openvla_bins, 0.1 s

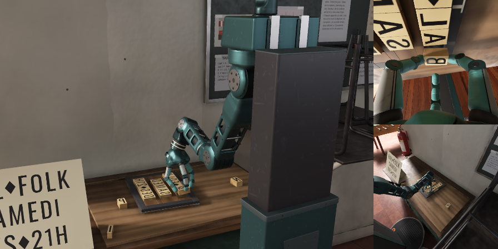R -12 249 1607, 22 97 -4, 95 -22 -24, 50, tips 0 -34 152, 31 18 152, -26 15 151. Base. Camera 765, 1 -96 -28

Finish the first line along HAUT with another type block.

127 130 129 128 128 128 62 128 128 128 128 128 128 128 128 128 128 128 128
